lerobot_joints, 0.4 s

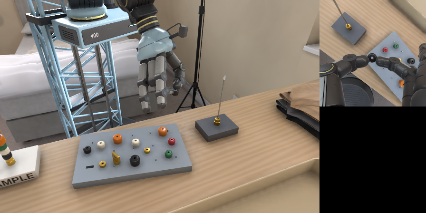R joints 26 22 15 140 -4 -12 70, 600 -97 156, 51 -2 -86, 14 -99 10, 13, tips 0 -21 158, 30 106 171, 0 16 160, -30 99 174. Torso joints 511. Camera 929 -522 466, -56 61 -56, 75 66 -2
{"j1.pos": 26.4, "j2.pos": 22.5, "j3.pos": 14.7, "j4.pos": 139.9, "j5.pos": -3.5, "j6.pos": -11.5, "j7.pos": 70.0, "grip.pos": 9, "thumb_x.pos": 0.0, "thumb_y.pos": -20.5, "thumb_z.pos": 158.3, "index_x.pos": 30.3, "index_y.pos": 105.7, "index_z.pos": 171.5, "middle_x.pos": 0.0, "middle_y.pos": 16.2, "middle_z.pos": 160.0, "ring_x.pos": -30.3, "ring_y.pos": 99.2, "ring_z.pos": 174.2, "t1.pos": 511.3}

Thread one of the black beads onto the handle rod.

{"j1.pos": 12.2, "j2.pos": 18.6, "j3.pos": 6.6, "j4.pos": 136.9, "j5.pos": 5.9, "j6.pos": -5.7, "j7.pos": 68.9, "grip.pos": 0, "thumb_x.pos": 0.0, "thumb_y.pos": -14.7, "thumb_z.pos": 155.3, "index_x.pos": 30.3, "index_y.pos": 100.9, "index_z.pos": 174.0, "middle_x.pos": 0.0, "middle_y.pos": 9.0, "middle_z.pos": 156.2, "ring_x.pos": -30.3, "ring_y.pos": 94.3, "ring_z.pos": 176.7, "t1.pos": 511.3}
